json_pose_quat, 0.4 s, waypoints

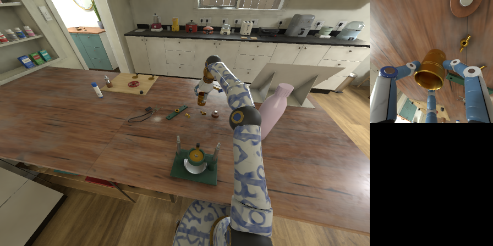R 722 188 92, 31 14 -94, -68 72 -12, 51, tips 0 -33 146, 30 17 146, -28 17 146. Base. Head 11 46. Camera 20 166 556, 69 13 -72, 19 -98 0
{"arm": {"position": [0.722, 0.188, 0.092], "rotation": [0.175, -0.374, 0.911, 0.005], "gripper": 0.051, "thumb": [0.000, -0.033, 0.146], "index": [0.030, 0.017, 0.146], "middle": [-0.028, 0.017, 0.146]}, "base": [0.000, 0.000, 0.000], "head": [0.192, 0.798]}

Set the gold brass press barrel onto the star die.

{"arm": {"position": [0.722, 0.188, 0.115], "gripper": 0.037, "thumb": [0.000, -0.018, 0.141], "index": [0.010, 0.006, 0.139], "middle": [-0.009, 0.006, 0.138]}}
